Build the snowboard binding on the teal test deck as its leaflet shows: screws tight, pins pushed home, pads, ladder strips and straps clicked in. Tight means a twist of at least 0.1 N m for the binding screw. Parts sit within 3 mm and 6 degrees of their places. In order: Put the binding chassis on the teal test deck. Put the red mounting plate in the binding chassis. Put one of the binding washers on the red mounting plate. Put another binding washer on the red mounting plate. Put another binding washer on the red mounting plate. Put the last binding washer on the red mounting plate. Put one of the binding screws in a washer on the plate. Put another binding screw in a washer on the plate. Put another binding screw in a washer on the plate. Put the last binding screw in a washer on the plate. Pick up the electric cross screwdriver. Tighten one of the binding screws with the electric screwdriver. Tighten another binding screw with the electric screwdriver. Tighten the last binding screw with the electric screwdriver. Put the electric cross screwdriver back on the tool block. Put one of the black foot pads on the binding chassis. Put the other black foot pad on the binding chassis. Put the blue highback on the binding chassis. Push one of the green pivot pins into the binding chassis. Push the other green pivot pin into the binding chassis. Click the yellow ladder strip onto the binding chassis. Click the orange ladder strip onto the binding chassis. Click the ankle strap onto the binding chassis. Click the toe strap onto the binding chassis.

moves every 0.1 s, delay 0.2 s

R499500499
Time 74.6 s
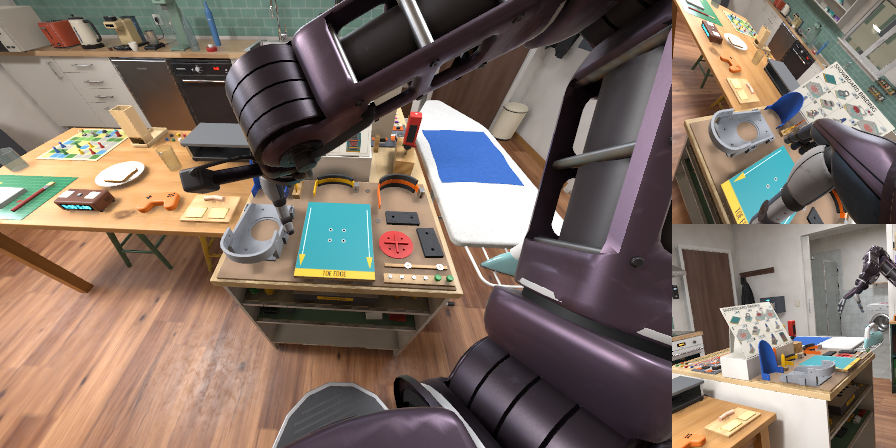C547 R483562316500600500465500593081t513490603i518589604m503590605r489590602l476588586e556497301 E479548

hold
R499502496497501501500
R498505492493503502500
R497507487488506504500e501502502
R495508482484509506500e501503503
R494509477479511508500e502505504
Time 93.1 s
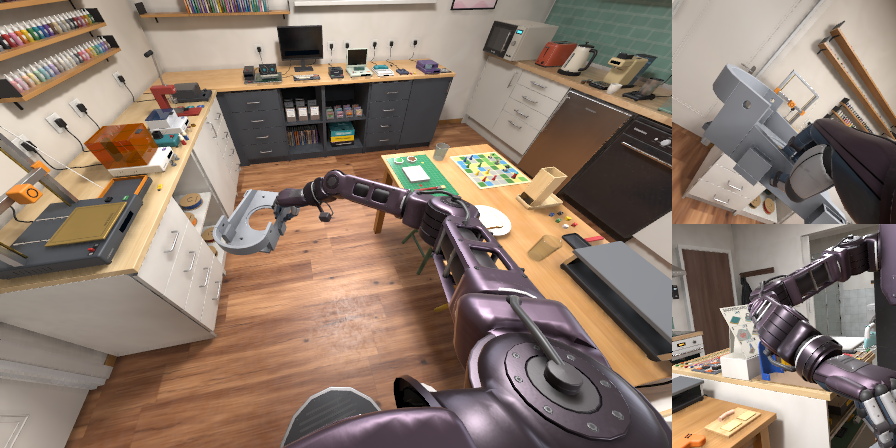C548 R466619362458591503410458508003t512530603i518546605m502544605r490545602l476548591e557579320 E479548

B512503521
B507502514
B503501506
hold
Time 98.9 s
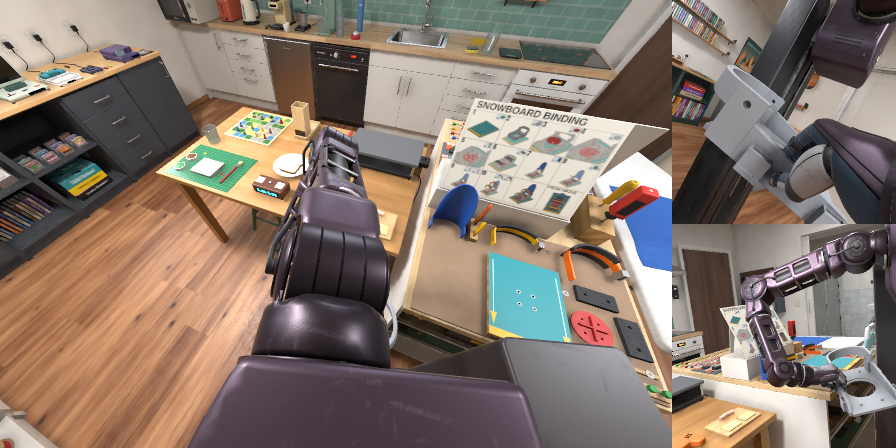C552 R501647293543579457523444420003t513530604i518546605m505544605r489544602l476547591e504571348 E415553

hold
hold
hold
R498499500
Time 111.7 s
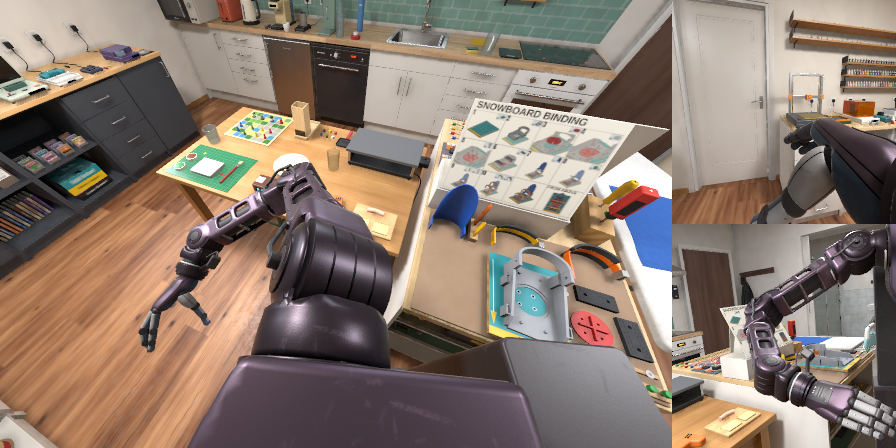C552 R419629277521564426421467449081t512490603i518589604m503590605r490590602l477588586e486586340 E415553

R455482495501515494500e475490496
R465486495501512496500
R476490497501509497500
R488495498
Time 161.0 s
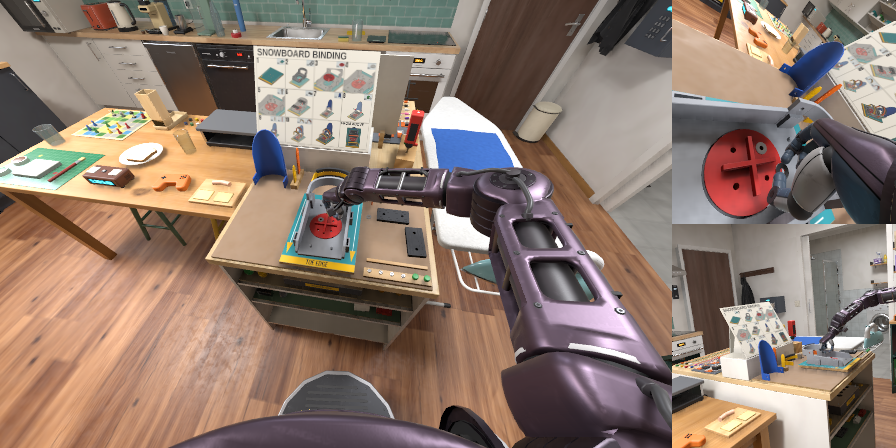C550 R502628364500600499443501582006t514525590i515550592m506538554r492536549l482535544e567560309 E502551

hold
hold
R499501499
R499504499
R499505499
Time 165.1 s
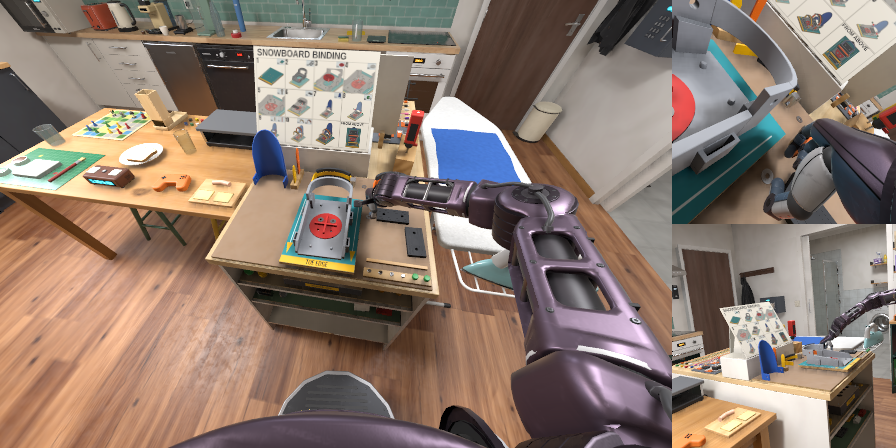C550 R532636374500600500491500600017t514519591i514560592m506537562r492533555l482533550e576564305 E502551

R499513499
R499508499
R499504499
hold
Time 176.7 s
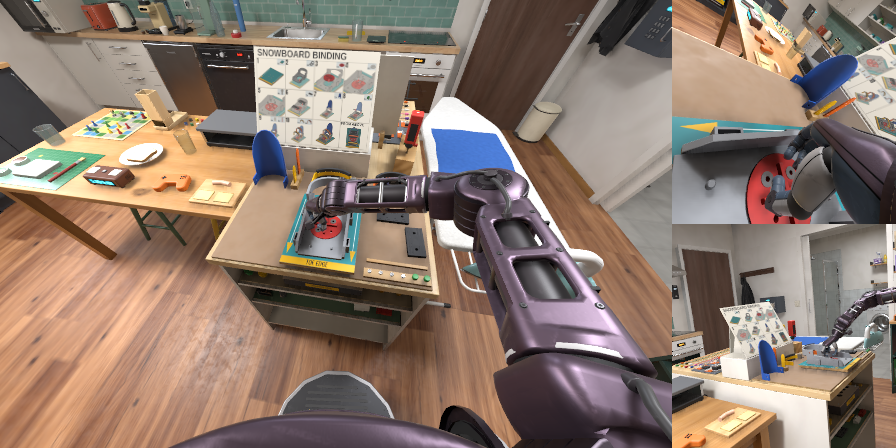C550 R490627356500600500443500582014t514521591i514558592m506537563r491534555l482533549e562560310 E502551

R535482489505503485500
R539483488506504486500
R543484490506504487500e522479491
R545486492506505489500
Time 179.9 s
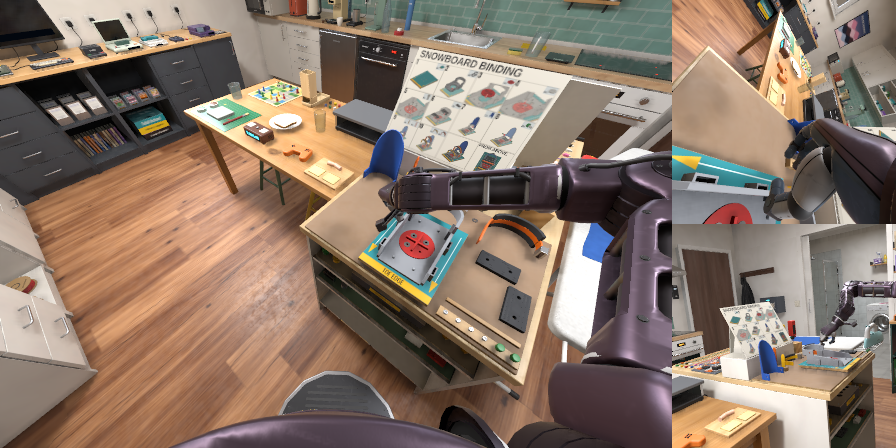C550 R541609350531594515461498592017t514519591i514560592m506537563r491534555l482533550e594543293 E502551

hold
hold
hold
hold
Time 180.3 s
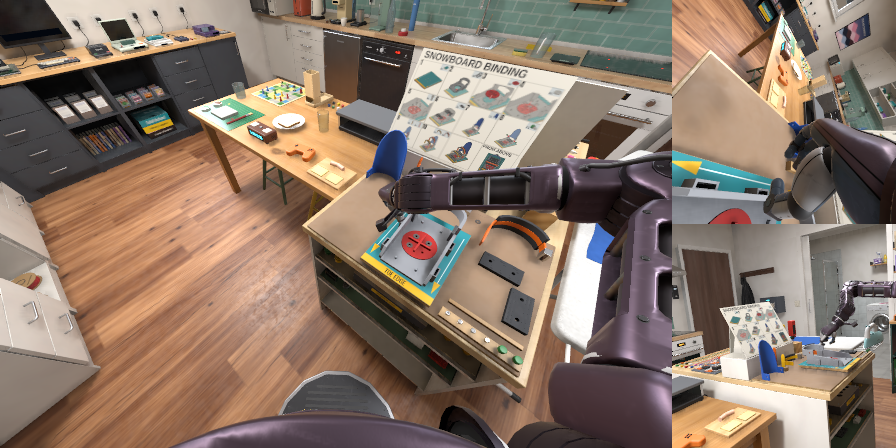C550 R541609350531594515461498592017t514519591i514560592m506537563r491534555l482533550e594543294 E502551

E494500
E473501
E442502
E414503
E400503
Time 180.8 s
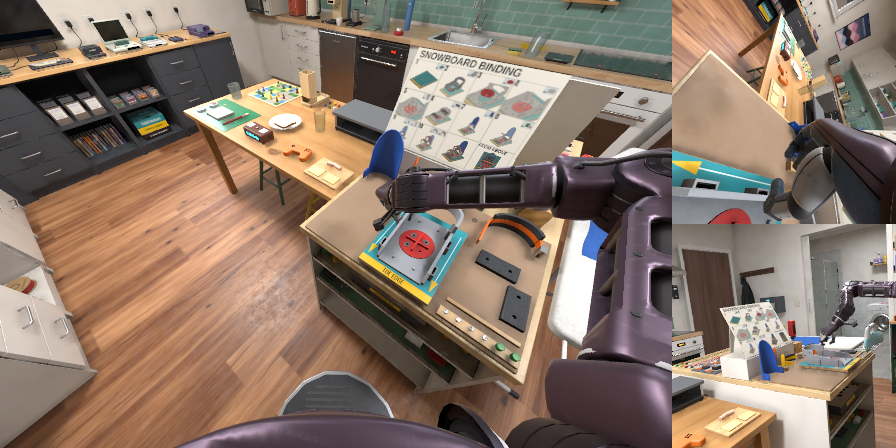C550 R537609351530594516458498591017t514519591i514560592m506537563r491534555l482533550e592543297 E500551

E407503
E433502
hold
hold
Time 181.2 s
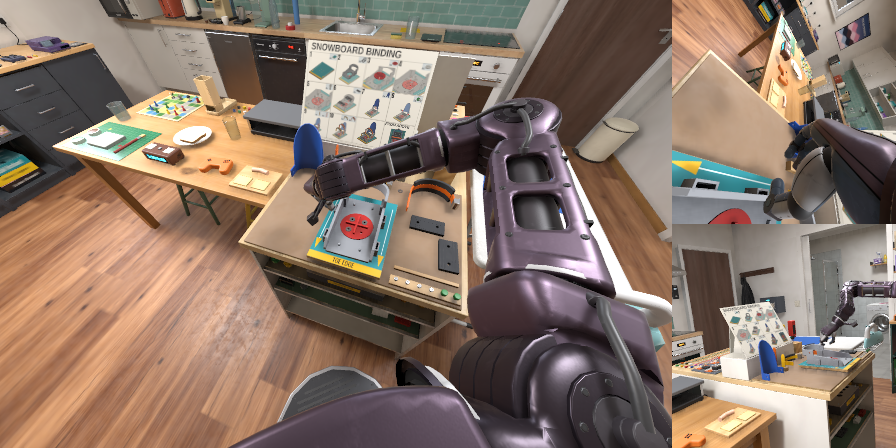C550 R490608355522594527427498568017t514519591i514560592m506537563r491534555l482533550e561543325 E478551

hold
hold
hold
hold
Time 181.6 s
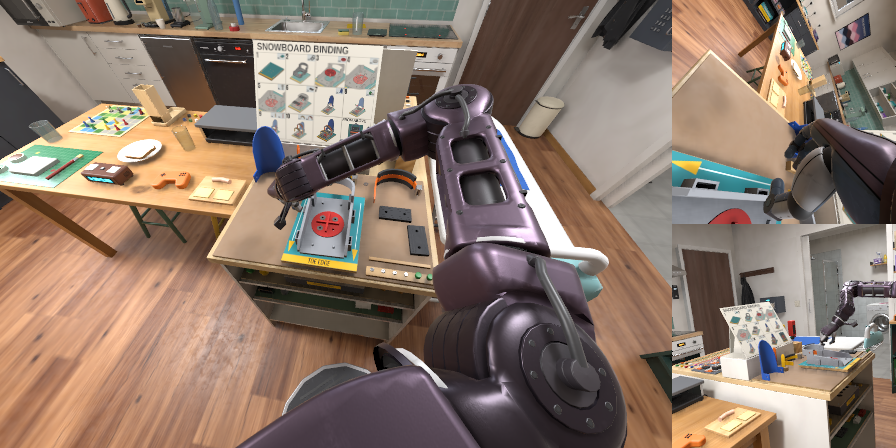C551 R474608353518594529419498558017t514519591i514560592m506537563r491534555l482533550e548543332 E470552

R501499500
R505498505
R511496512499501500500
R519493521497502500500
R526492529497502499500
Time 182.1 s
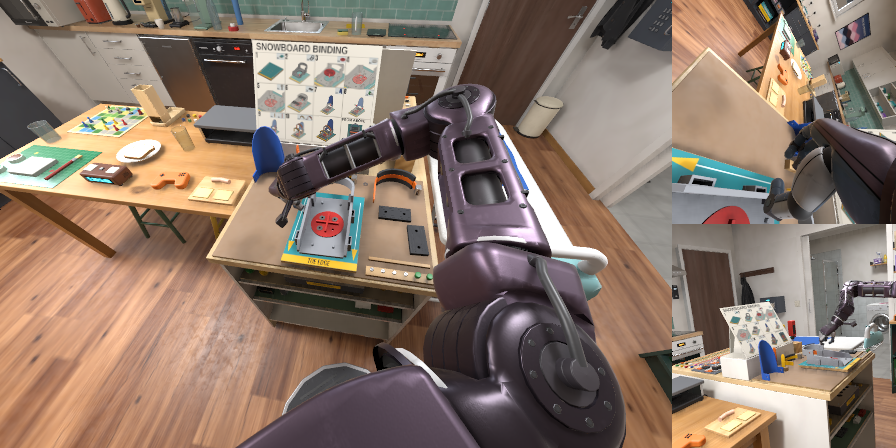C551 R476608355518594529419498558017t514519591i514560592m506537563r491534555l482533550e550543332 E470552

R531492534497503499500
R533493536496504500500e521495493
R534495538496505500500
R533498537497506500500
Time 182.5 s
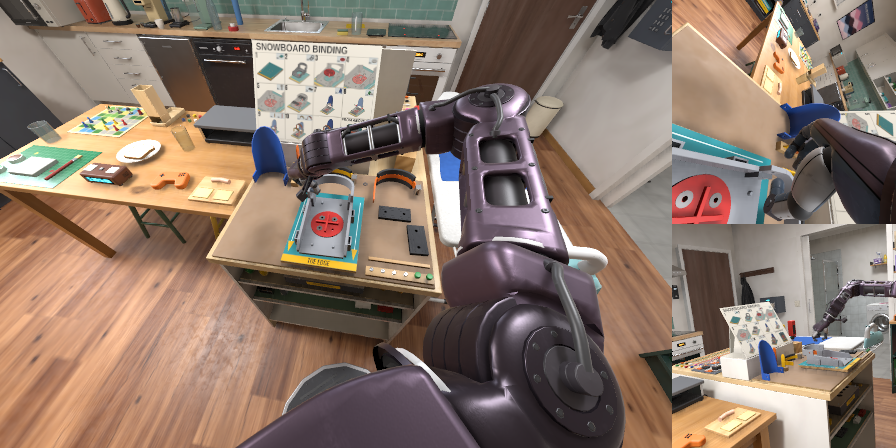C551 R487605368520595523421502561017t514519591i514560592m506537563r491534555l482533550e559542329 E470552

R534502536497507500500
R534506535498508501500
R534510535498509502500e504506499
R534513533498510502500
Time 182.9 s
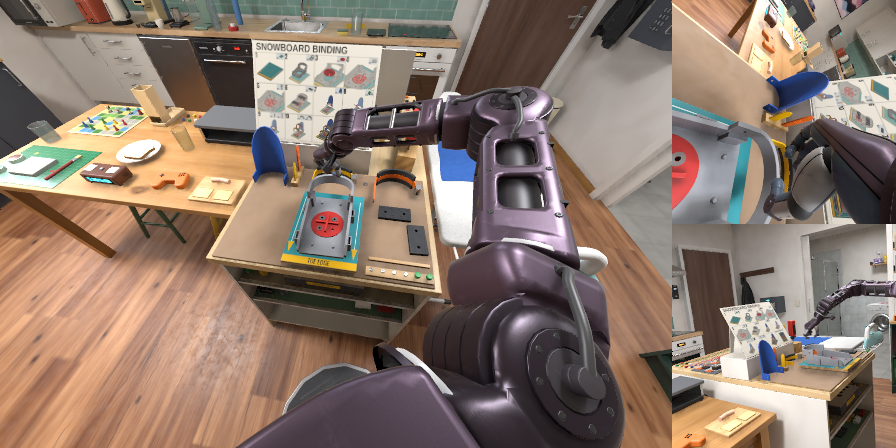C551 R502605384521596516427505568017t514519591i514560592m506537563r491534555l482533550e565542327 E470552

R533517532499511502500
R533523530499513503500
R531527527499514504500
R529531525500514504500
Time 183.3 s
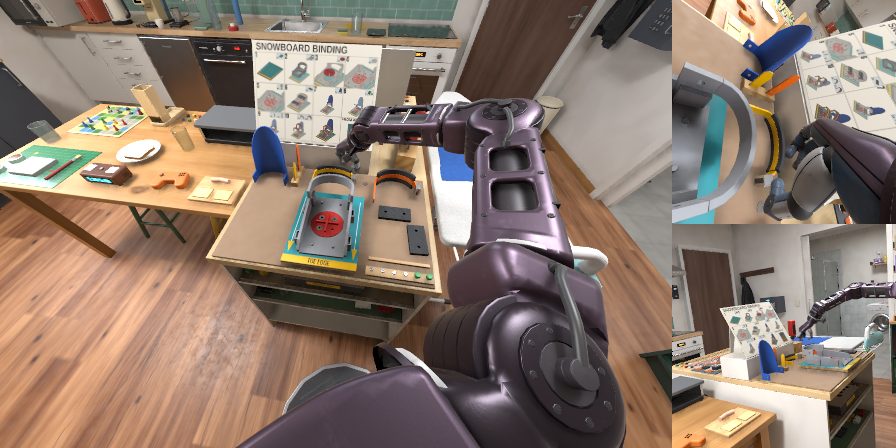C551 R517612398520597510438505579017t514519591i514560592m506537563r491534555l482533550e565546327 E470552

R525534521501514505500
R521534516501514505500
R516527511501512504500
R510519506501508503500
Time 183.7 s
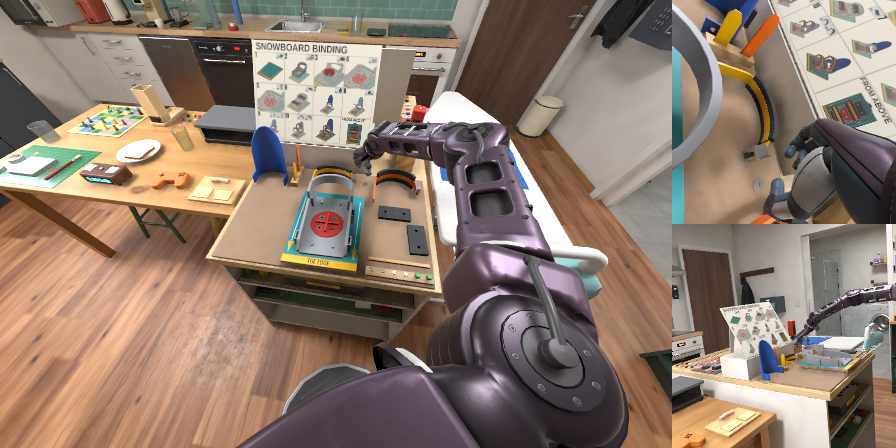C551 R529626408515599505456502590017t514519591i514560592m506537563r491534555l482533550e561555329 E470552

R505510502500504501500
hold
hold
R499499498501500500500
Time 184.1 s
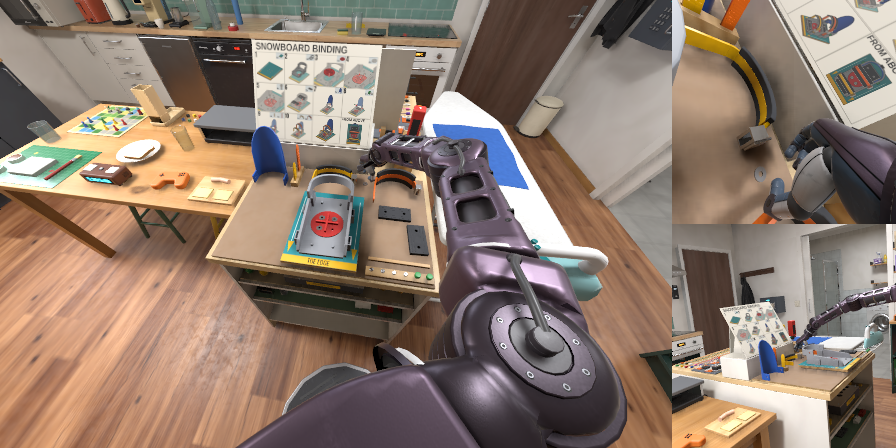C551 R534633411512599504465501594017t514519591i514560592m506537563r491534555l482533550e558562329 E470552

hold
hold
hold
hold
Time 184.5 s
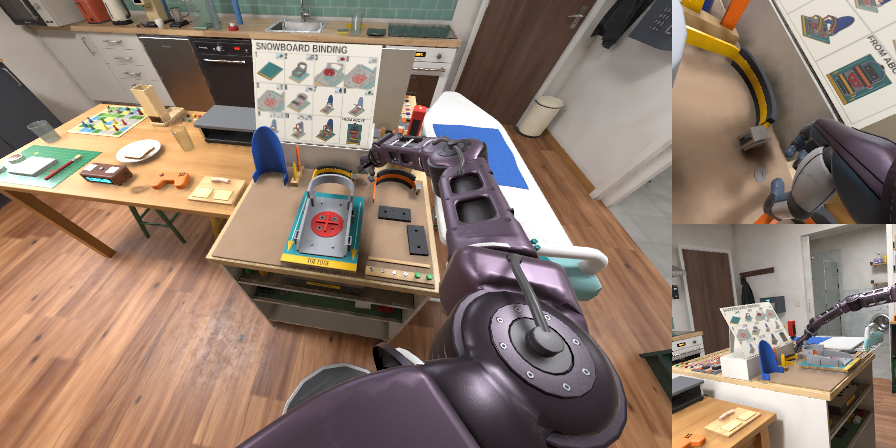C551 R533633411512599504465500594017t514519591i514560592m506537563r491534555l482533550e558562329 E470552

hold
R499498498
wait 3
R499506498500500501500
R498513497499500502500
R498516496499500502500
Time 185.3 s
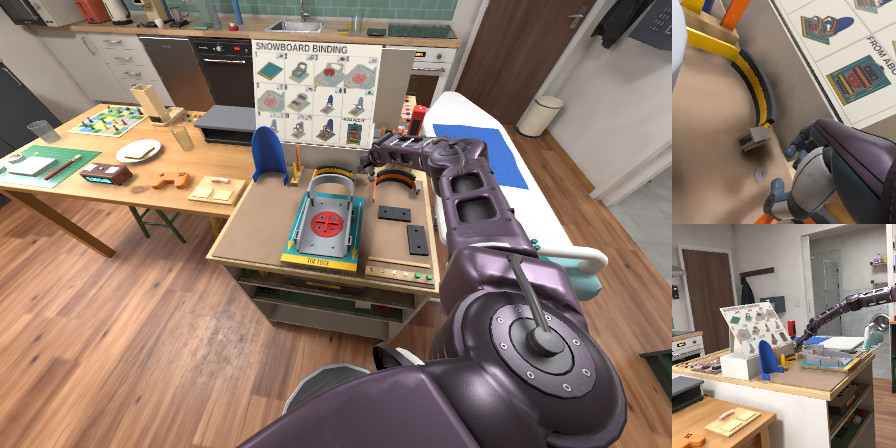C551 R533633411512599504465500594017t514519591i514560592m506537563r491534555l482533550e558562329 E470552

R499515497499500502500
R499512497500500502500
R499508497
R499503498
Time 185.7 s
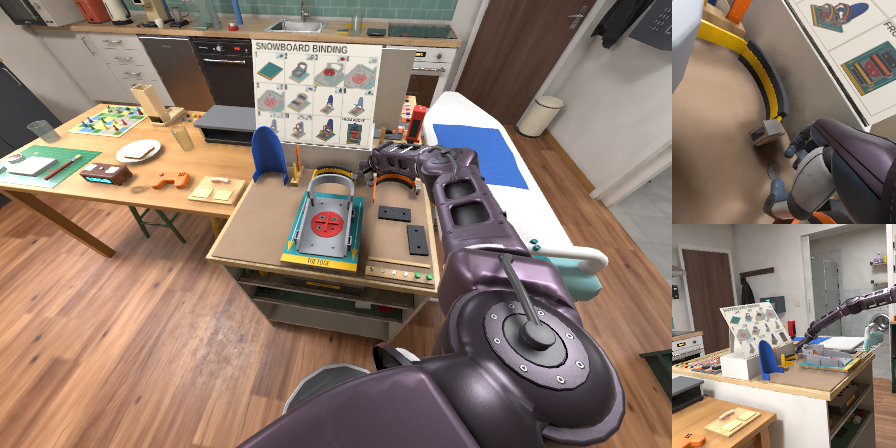C551 R533640410509600503465500594017t514519591i514560592m506537563r491534555l482533550e555567329 E470552

hold
hold
R500499498t501505500i501495500
hold
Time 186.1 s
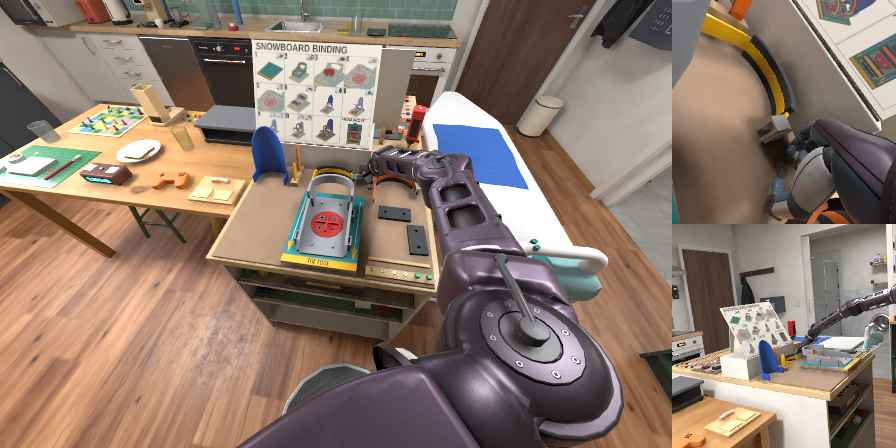C551 R533642410508600503465500594017t514519591i514560592m506537563r491534555l482533550e555569329 E470552

Ri501495500
Ri500495500
Rt500501500i500495500
Rt500502500i501495500
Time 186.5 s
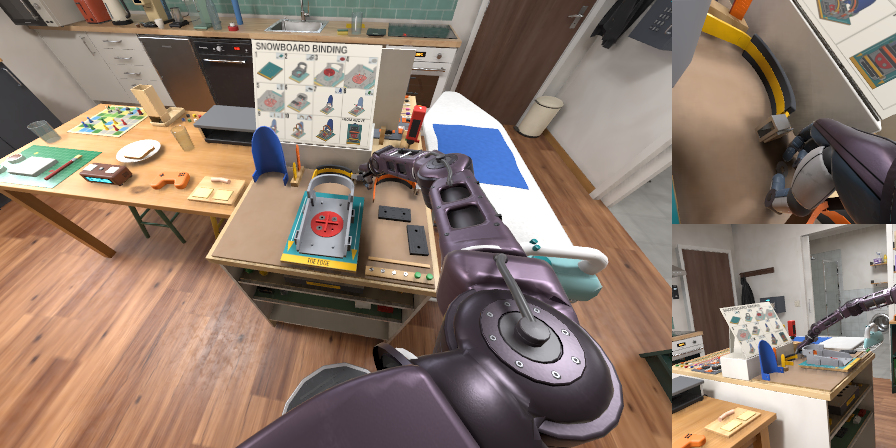C551 R533642410508600503465500594009t515524591i515554592m506537563r491534555l482533550e555569329 E470552

Rt500503500i501495500
Rt500503500i501495500
Rt500503500i500495500
Rt499503500i500495500
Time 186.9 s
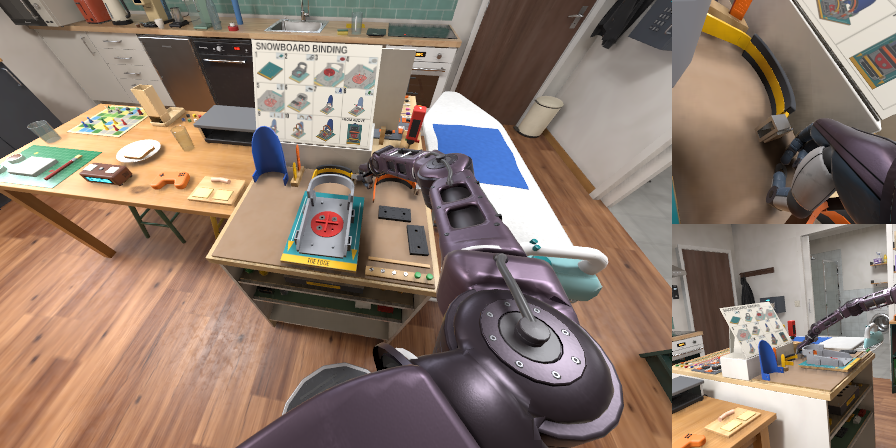C551 R533642410508600503465500594004t515526591i516548592m506537563r491534555l482533550e555569329 E470552

Rt499504500
Rt500504500
Rt500505499i500498499
Rt500505499
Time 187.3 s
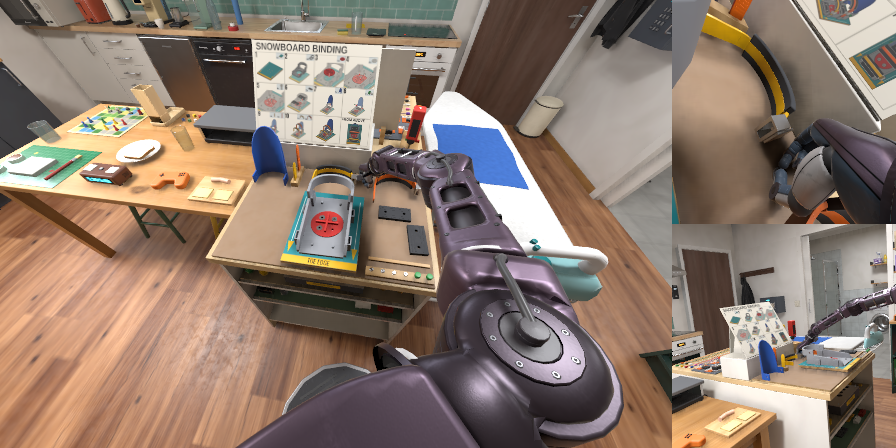C551 R533642410508600503465500594000t514530591i516544592m506537563r491534555l482533550e555569329 E470552

Rt500505500
Rt500502500
Rt501502498i501496498m500500499
Rt501503497i501494497m500500497r500500497l501500498
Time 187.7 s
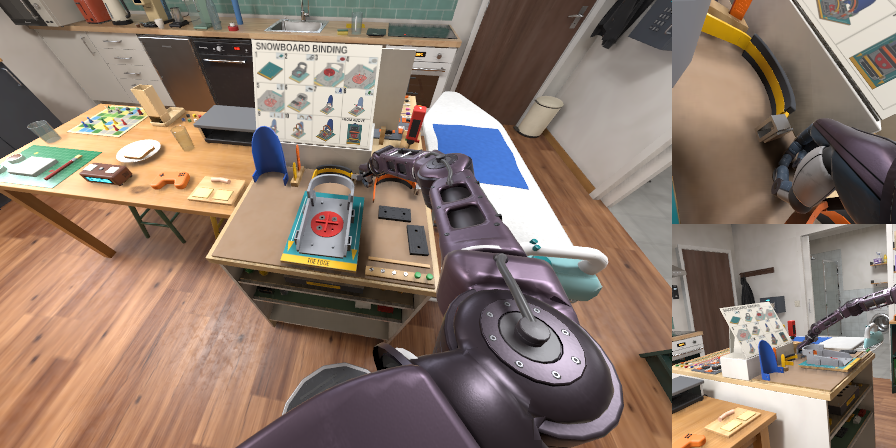C551 R533642410508600503465500594000t514534591i516543592m506537563r491534555l482533550e555569329 E470552

Ri501495497
Rt501504498m500500497
Rm500500497r500500498l500500498
Rm500500498
Rt500500499i500501499m499500500r500500499l500500499
Rt500492501i499511500m500500502r500500502l500500501
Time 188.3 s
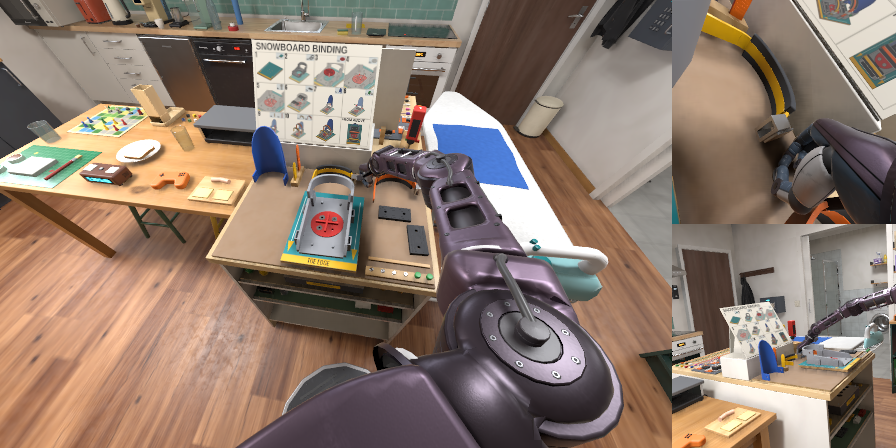C551 R533642410508600503465500594000t514533590i516542591m506537558r491534552l482533547e555569329 E470552

Rt500486500i498517500m500500502r500501503l500500503
Rt500487501i498515501m500500502
Rm500500503r500500502
hold
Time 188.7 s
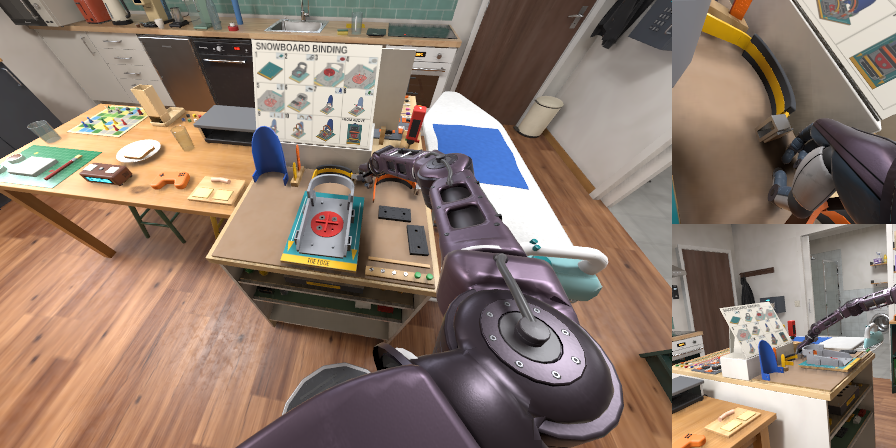C551 R533642410508600503465500594008t514524590i515554591m506537560r492534554l482533548e555569329 E470552

hold
hold
hold
R500495499e500494500
R500490499
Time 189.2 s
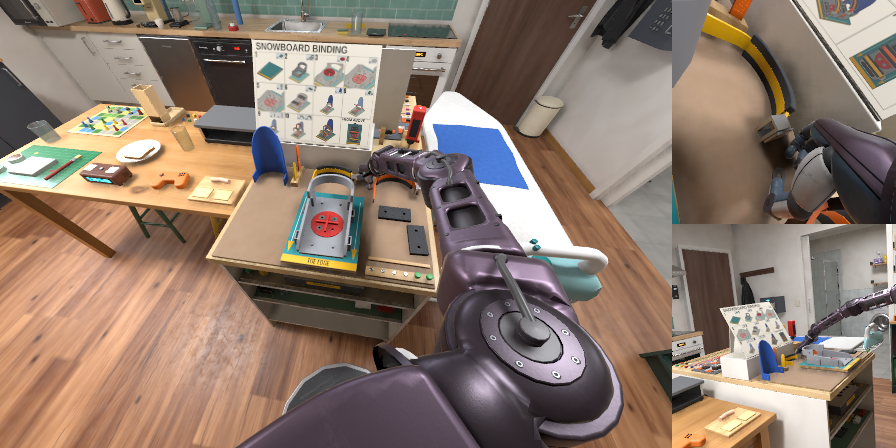C551 R533642410508600503465500594016t514519591i514559592m506537562r492534555l482533549e555569329 E470552

R499488498
R500489498
R500493498
hold
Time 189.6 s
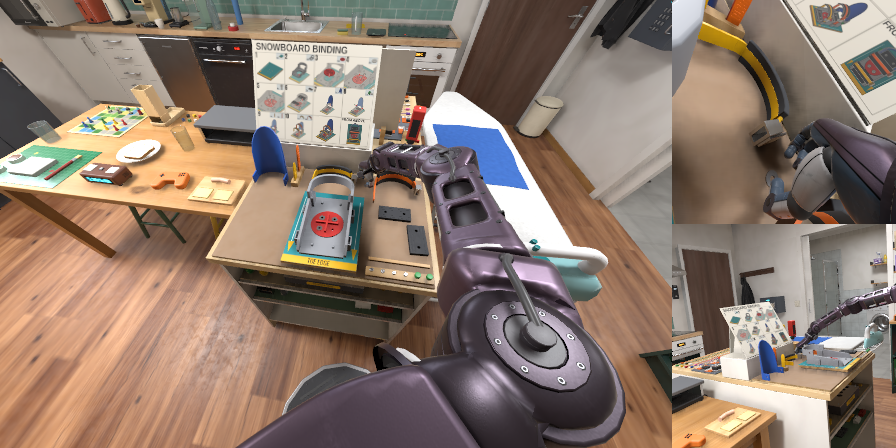C551 R533639410508600503465500594016t514519591i514559592m506537562r492534555l482533549e556566329 E470552

hold
R501504495
R502508492
R502509493500500499500
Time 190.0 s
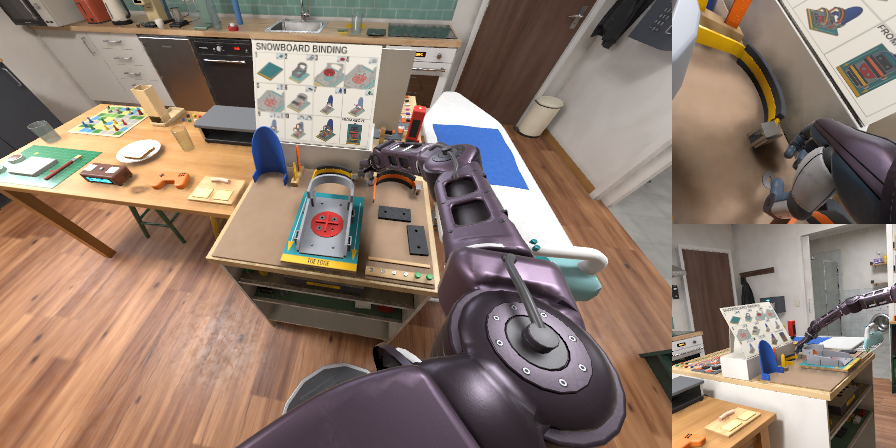C551 R533638410508600503465500594016t514519591i514559592m506537562r492534555l482533549e556565329 E470552

R501508496
Rl500500501
R499501498
Rl501500501
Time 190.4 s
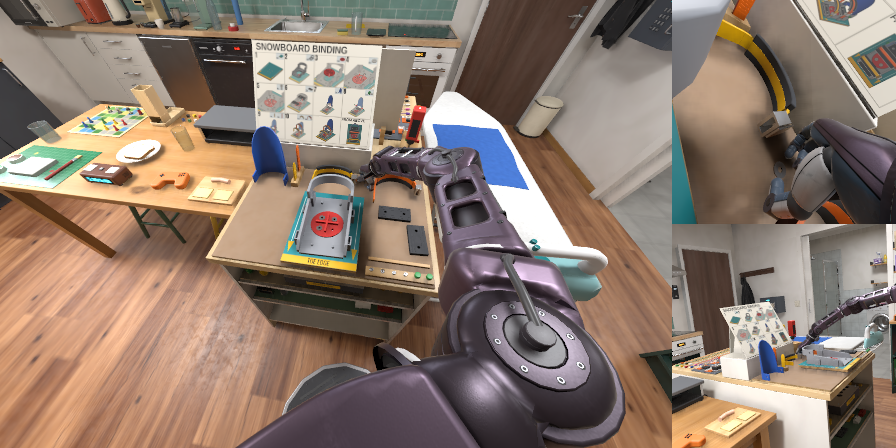C551 R534642408509600503465500594016t514519591i514559592m506537562r492534555l482533549e557566329 E470552

Rt500505500i500495500
hold
Ri500495500
Ri500495500
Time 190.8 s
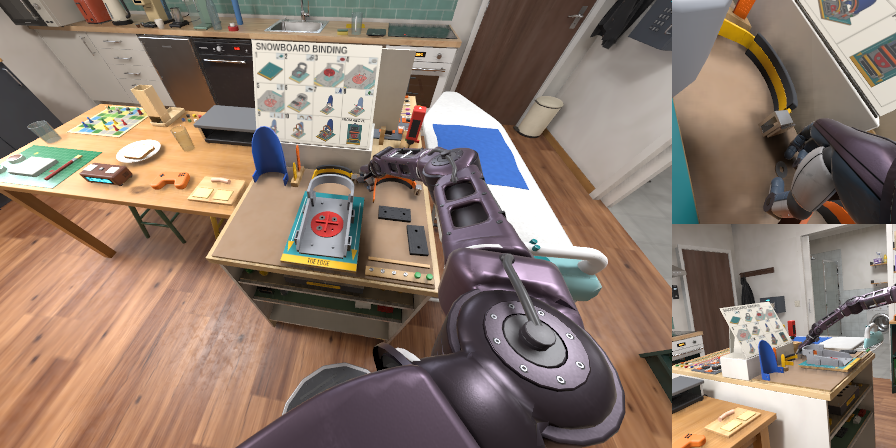C551 R533642408509600503465500594012t514522591i514556592m506537562r492534555l483533550e557567329 E470552

Rt500502500i500495500
Rt500499500i501495500
Rt500496500i501495500
Ri501495500
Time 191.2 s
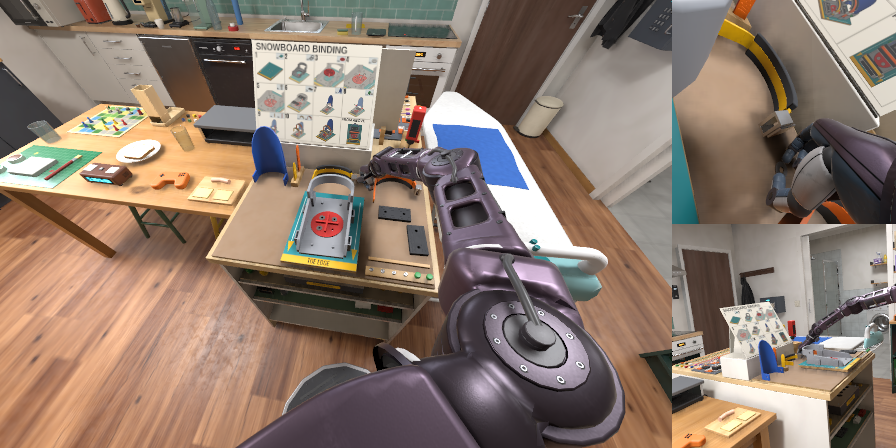C551 R533642408509600503465500594007t514525591i515551592m506537562r492534555l483533550e557567329 E470552

Ri501495500
Ri500495500
Rt500503499i500498499l500500499
Rt500507498i500497497m500500497r500500498l500500498
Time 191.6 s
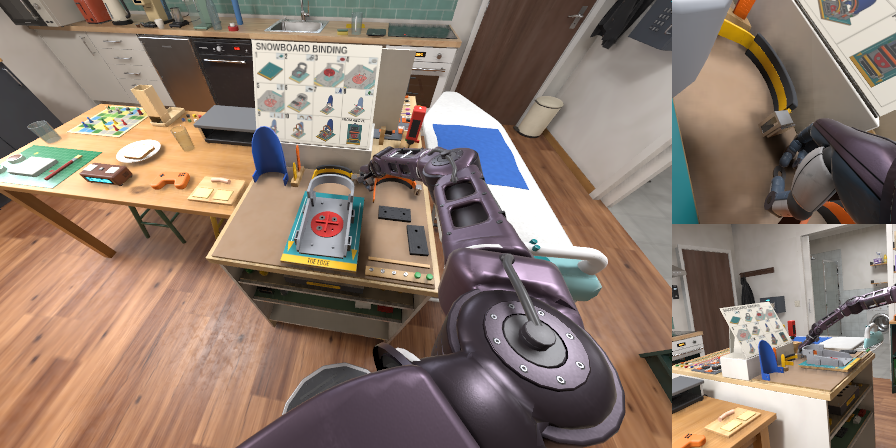C551 R533642408509600503465500594008t514521591i516545592m506537562r492534555l483533550e557567329 E470552

Ri501497498
Rr500500498l500500498
Rt500503501i500500502m500500502r500500502l500500501
Rt500504501
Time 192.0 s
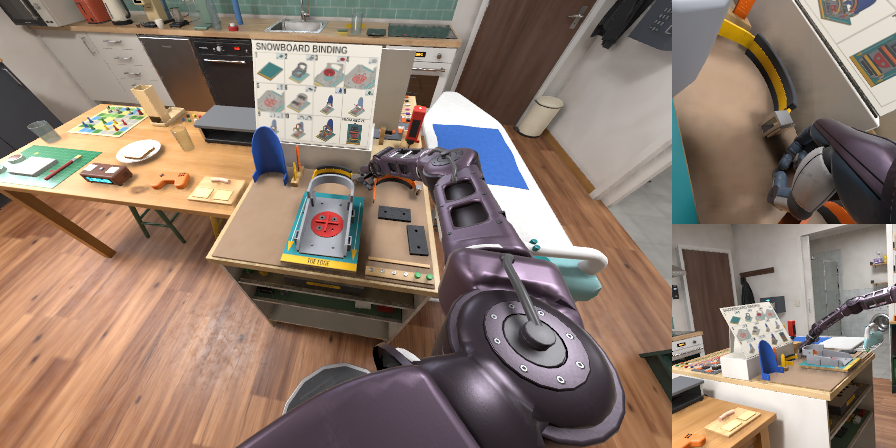C551 R533642408509600503465500594000t514527589i517542590m506537560r492534554l482533549e557567329 E470552

Rt500505501
Rt500505500
Rt500505500
Rt500505500
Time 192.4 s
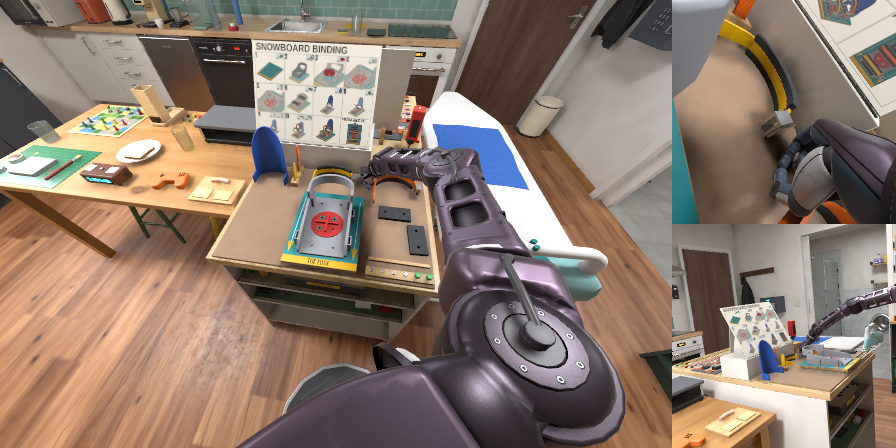C551 R533642408509600503465500594000t514531590i516542592m506537562r492534556l482533550e557567329 E470552

Rt501500499i500499499
Rt501498499i500500499
Rt500493500i499507500
Rt499489501i498514500
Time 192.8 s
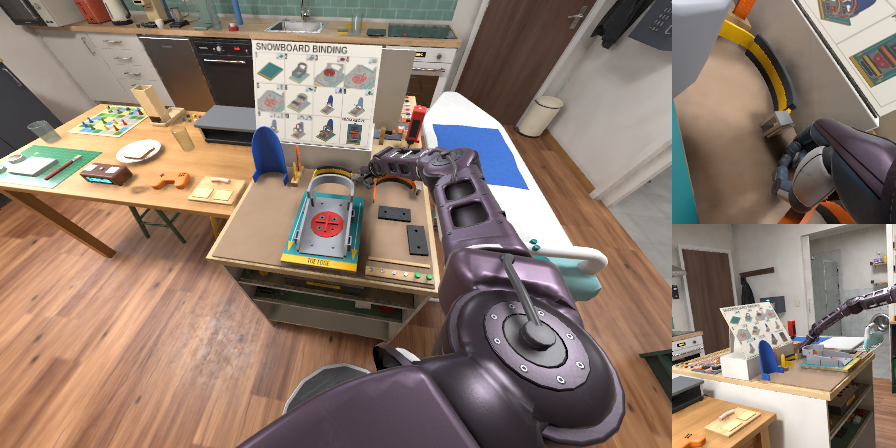C551 R533642408509600503465500594000t514533591i516543592m506537562r492534556l482533550e557567329 E470552

Rt499488501i498516500
Rt500490501
Rt500493501
Rt500496499
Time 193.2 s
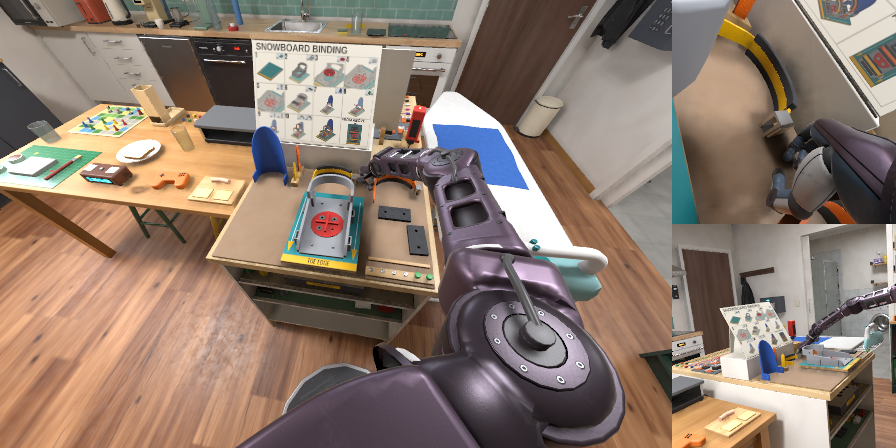C551 R533642408509600503465500594012t514522591i514557592m506537562r492534556l482533550e557567329 E470552

hold
Rt500501499
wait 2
R500494498t500501500
R500490498
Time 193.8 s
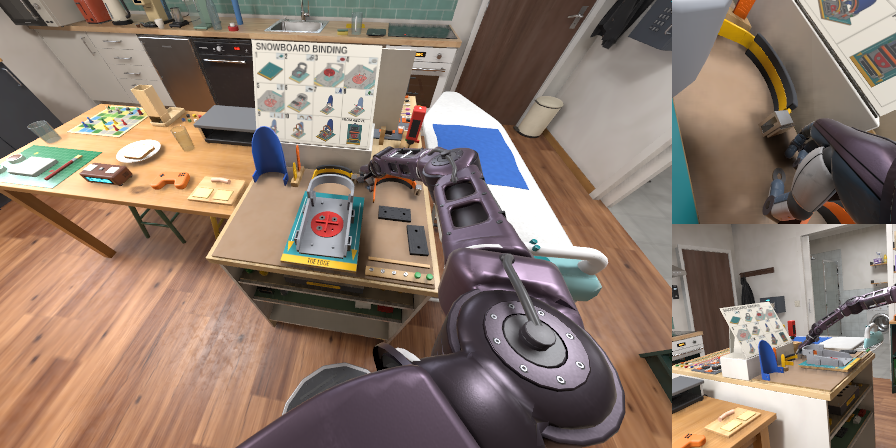C551 R533642408509600503465500594018t514518590i514560591m506537562r492534556l482533550e557567329 E470552

R500488498
R500489498
R499493498
hold
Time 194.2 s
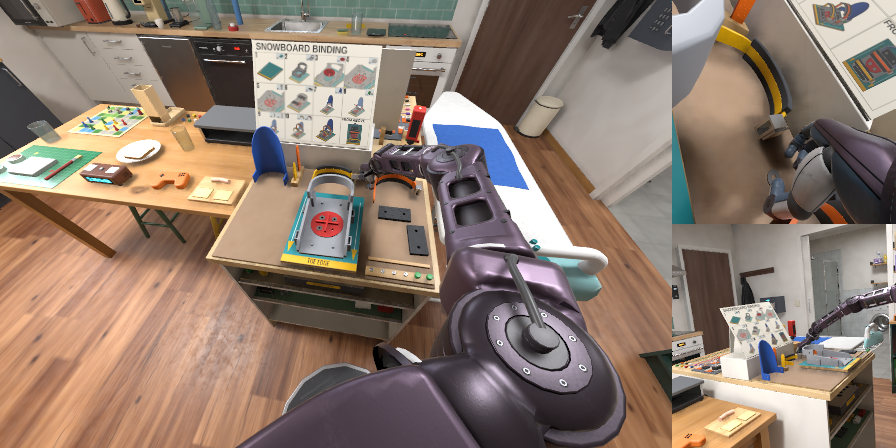C551 R534639408509600503465500594017t514519590i514560591m506537562r492534556l482533550e559564329 E470552

hold
hold
R501505495500500501500
R503510492
R503511494
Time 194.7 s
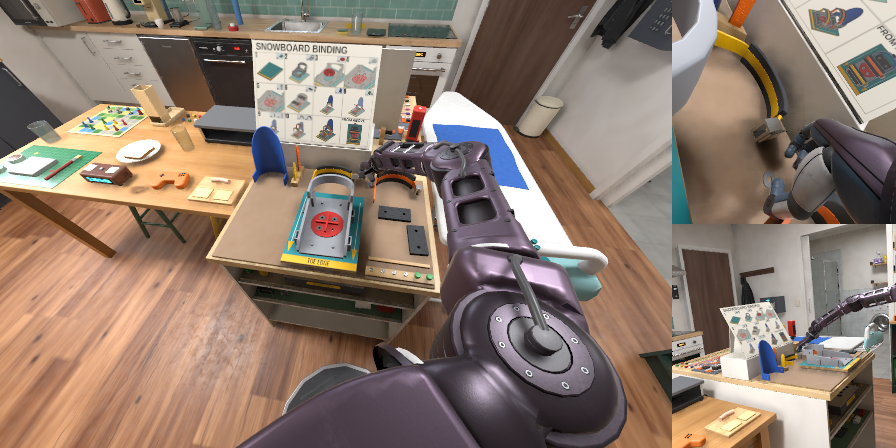C551 R533638408509600503465500594017t514519590i514560591m506537562r492534556l482533550e559563329 E470552

R501509496
R499505497
hold
hold
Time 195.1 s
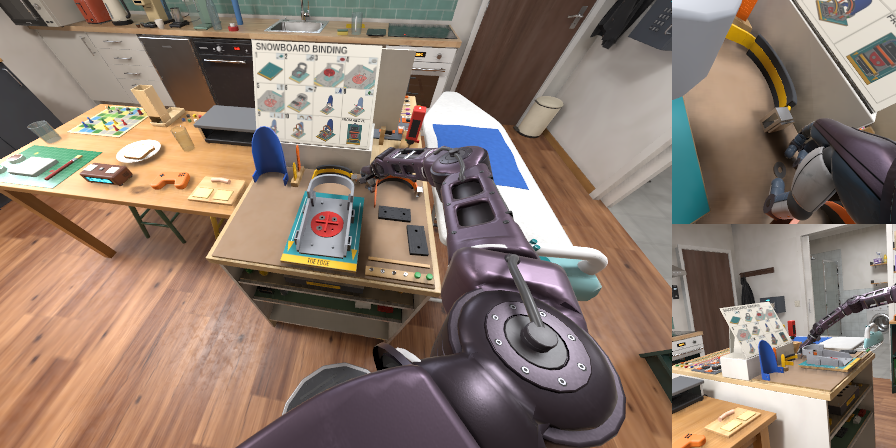C551 R534642406508600503465500594017t514519590i514560591m506537562r492534556l482533550e560566328 E470552

Rt500505500i500495500
hold
hold
Ri501496500
